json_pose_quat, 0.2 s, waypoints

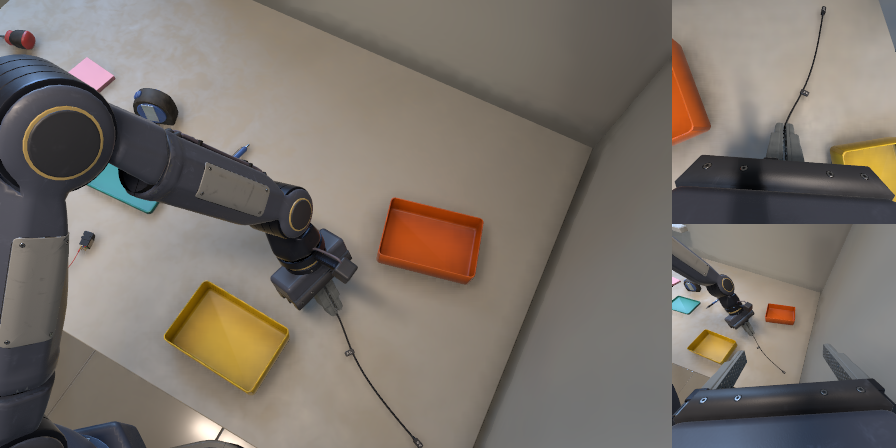R 467 73 350, 36 70 -62, 93 -32 17, 110. L 444 345 31, 26 -37 -89, -83 -56 0, 3. Camera 379 118 852, 11 40 -91, 98 -21 3
{"right": {"position": [0.467, 0.073, 0.350], "rotation": [0.184, -0.711, -0.551, -0.395], "gripper": 0.110}, "left": {"position": [0.444, 0.345, 0.031], "rotation": [0.108, 0.860, -0.454, 0.205], "gripper": 0.003}}

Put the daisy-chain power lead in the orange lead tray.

{"right": {"position": [0.466, 0.073, 0.350], "rotation": [0.184, -0.711, -0.551, -0.396]}, "left": {"position": [0.443, 0.345, 0.084], "rotation": [0.109, 0.860, -0.454, 0.205], "gripper": 0.006}}
